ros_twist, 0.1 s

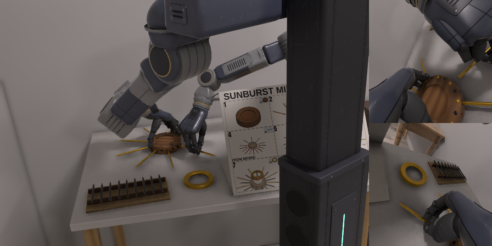R 431 -32 830, 0 0 -100, -31 95 0, 1, tips 15 39 124, 24 55 125, 7 55 125, -11 43 56, -22 41 51. L 574 11 831, 0 -1 -100, -13 99 -1, 96, tips 14 19 120, 22 -110 123, 4 -109 125, -12 -104 122, -28 -101 104. Base. Camera -626 634 1479, 79 -47 -40, -54 -84 -9

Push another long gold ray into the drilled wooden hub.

right_twist: {linear: {x: 0.009, y: -0.001, z: 0.003}, angular: {x: 0.00, y: 0.00, z: 0.00}}
right_gripper: {position: 0.000}
right_thumb: {thumb_x: 0.000, thumb_y: 0.000, thumb_z: 0.000}
right_index: {index_x: 0.000, index_y: 0.000, index_z: 0.000}
right_middle: {middle_x: 0.000, middle_y: 0.000, middle_z: 0.000}
right_ring: {ring_x: 0.000, ring_y: 0.000, ring_z: 0.000}
right_little: {little_x: 0.000, little_y: 0.000, little_z: 0.000}
left_twist: {linear: {x: 0.000, y: 0.000, z: 0.000}, angular: {x: 0.00, y: 0.00, z: 0.00}}
left_gripper: {position: 0.096}
left_thumb: {thumb_x: 0.000, thumb_y: 0.000, thumb_z: 0.000}
left_index: {index_x: 0.000, index_y: 0.000, index_z: 0.000}
left_middle: {middle_x: 0.000, middle_y: 0.000, middle_z: 0.000}
left_ring: {ring_x: 0.000, ring_y: 0.000, ring_z: 0.000}
left_little: {little_x: 0.000, little_y: 0.000, little_z: 0.000}
cmd_vel: {linear: {x: 0.000, y: 0.000}, angular: {z: 0.00}}
